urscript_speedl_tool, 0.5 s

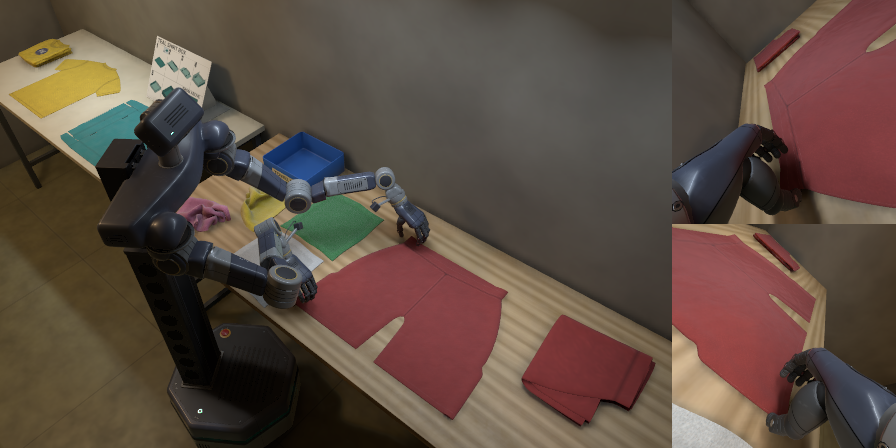R -191 1459 1212, 0 100 -1, 74 -1 -67, 54, tips 15 12 124, 21 81 126, 4 81 125, -12 82 122, -28 84 109. L 172 1461 1426, 0 100 0, -80 1 60, 54, tips 15 -13 125, 21 -81 125, 4 -82 125, -12 -82 122, -28 -83 109. Base. Camera 2305, -4 69 72, 100 6 0

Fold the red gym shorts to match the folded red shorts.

speedl(in_tool([-0.002, -0.002, 0.013, 0.01, 0.00, 0.01]), a=5) # right
rq_move(110) # right
set_thumb([0.000, 0.000, 0.000]) # right
set_index([0.000, 0.000, 0.000]) # right
set_middle([0.000, 0.000, 0.000]) # right
set_ring([0.000, 0.000, 0.000]) # right
set_little([0.000, 0.000, 0.000]) # right
speedl(in_tool([0.000, -0.002, 0.009, -0.01, 0.01, 0.01]), a=5) # left
rq_move(111) # left
set_thumb([0.000, 0.000, 0.000]) # left
set_index([0.000, 0.000, 0.000]) # left
set_middle([0.000, 0.000, 0.000]) # left
set_ring([0.000, 0.000, 0.000]) # left
set_little([0.000, 0.000, 0.000]) # left
set_base([0.000, 0.000, 0.000])
